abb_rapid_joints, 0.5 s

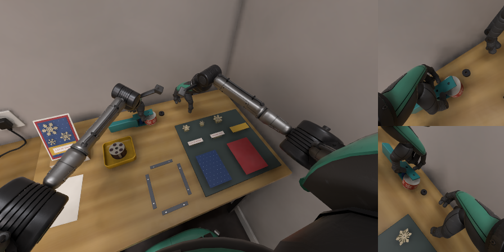R joints 41 37 -35 85 45 -60 4, 600 -218 76, 2 1 -100, 94 35 2, 65, tips 16 7 125, 24 86 126, 6 86 126, -10 40 66, -21 39 60. L joints 53 -1 -50 57 14 -63 47, 627 -41 49, -2 -10 -99, -100 0 2, 15, tips 17 -26 107, 18 -66 108, 6 -44 64, -10 -42 58, -22 -41 52. Torso joints 286. Base. Camera 110 -30 557, 59 -26 -76, -37 -93 3
T_ROB_R: MoveAbsJ [40.6,36.9,-35.2,84.7,45.3,-60.0,4.2], vmax, fine, tool0;
T_ROB_R: g_MoveTo 64.7;
T_ROB_R: Set_thumb [15.5,6.7,124.7];
T_ROB_R: Set_index [23.5,86.4,125.6];
T_ROB_R: Set_middle [6.1,86.3,125.5];
T_ROB_R: Set_ring [-9.8,39.9,66.3];
T_ROB_R: Set_little [-21.1,38.7,59.8];
T_ROB_L: MoveAbsJ [53.4,-0.7,-49.7,57.4,13.6,-63.2,46.8], vmax, fine, tool0;
T_ROB_L: g_MoveTo 14.6;
T_ROB_L: Set_thumb [16.7,-25.6,107.1];
T_ROB_L: Set_index [17.8,-66.1,107.9];
T_ROB_L: Set_middle [6.4,-44.4,64.0];
T_ROB_L: Set_ring [-9.8,-42.3,57.6];
T_ROB_L: Set_little [-21.7,-41.2,52.2];
Set_torso [286.3];
Set_base [0.0,0.0,0.0];

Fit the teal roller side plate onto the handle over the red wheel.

T_ROB_R: Set_thumb [15.6,6.0,124.6];
T_ROB_R: Set_index [23.5,86.5,125.6];
T_ROB_R: Set_middle [6.1,86.5,125.5];
T_ROB_R: Set_ring [-9.8,39.8,66.2];
T_ROB_R: Set_little [-20.9,38.6,59.9];
T_ROB_L: MoveAbsJ [53.4,-0.7,-49.7,57.3,13.6,-63.0,46.8], vmax, fine, tool0;
T_ROB_L: g_MoveTo 0.0;
T_ROB_L: Set_thumb [17.0,-28.7,105.4];
T_ROB_L: Set_index [18.7,-60.0,105.2];
T_ROB_L: Set_middle [6.4,-44.5,64.1];
T_ROB_L: Set_ring [-9.9,-42.1,57.6];
T_ROB_L: Set_little [-21.0,-40.4,52.7];
Set_base [-0.1,0.1,0.0];
